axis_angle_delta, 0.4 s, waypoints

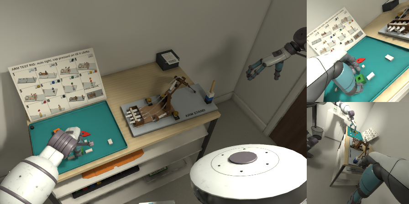R 805 -449 222, 0 1 -100, 9 100 1, 119, tips 21 -14 152, 30 130 154, 6 130 155. L 556 500 49, 0 0 -100, -99 -17 0, 42, tips 21 -27 153, 33 -89 155, 9 -89 154. Base. Camera -36 240 1015, 66 -9 -75, -10 -99 4

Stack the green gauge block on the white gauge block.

right position: 0.0 0.0 0.0; thumb: 0.0 0.0 0.0; index: 0.0 0.0 0.0; middle: 0.0 0.0 0.0
left position: 0.0 0.0 -1.5; rotation: 0.01 -0.99 0.12 0.2; gripper: 4.2; thumb: 0.0 0.0 0.0
base: 0.0 0.0 0.0
